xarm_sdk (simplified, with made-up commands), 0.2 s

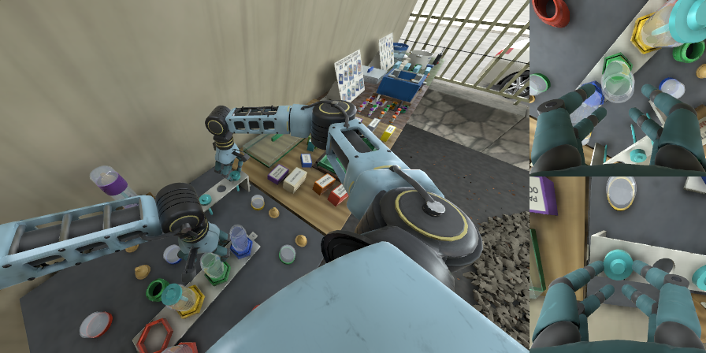R 551 -239 125, 0 0 -100, -35 94 0, 34, tips 19 -24 130, 19 26 131, -19 13 128, -19 -13 128. L 328 -36 144, 1 1 -100, 61 79 1, 61, tips 19 39 131, 19 -38 131, -19 -24 129, -19 24 129. Base. Camera 116 -51 628, 51 -41 -76, -63 -78 0
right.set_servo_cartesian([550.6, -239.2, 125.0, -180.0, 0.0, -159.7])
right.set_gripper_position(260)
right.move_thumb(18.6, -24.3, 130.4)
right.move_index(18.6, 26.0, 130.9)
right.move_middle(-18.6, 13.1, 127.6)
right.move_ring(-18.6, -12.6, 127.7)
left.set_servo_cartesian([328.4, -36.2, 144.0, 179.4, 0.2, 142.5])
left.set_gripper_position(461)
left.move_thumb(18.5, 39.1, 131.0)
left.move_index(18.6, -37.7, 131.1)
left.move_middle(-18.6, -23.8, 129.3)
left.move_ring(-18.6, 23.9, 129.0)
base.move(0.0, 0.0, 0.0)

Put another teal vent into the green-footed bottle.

right.set_servo_cartesian([550.3, -238.9, 172.0, -180.0, 0.1, -159.8])
right.set_gripper_position(132)
right.move_thumb(18.6, -6.3, 124.4)
right.move_index(18.6, -2.0, 119.9)
right.move_middle(-18.6, -1.9, 120.6)
right.move_ring(-18.6, 2.4, 120.7)
left.set_servo_cartesian([333.6, -29.0, 173.5, 179.4, 0.1, 139.5])
left.set_gripper_position(468)
left.move_thumb(18.5, 38.0, 131.0)
left.move_index(18.6, -38.9, 131.3)
left.move_middle(-18.6, -37.8, 131.3)
left.move_ring(-18.6, 36.5, 130.6)
base.move(0.0, -0.1, 0.0)
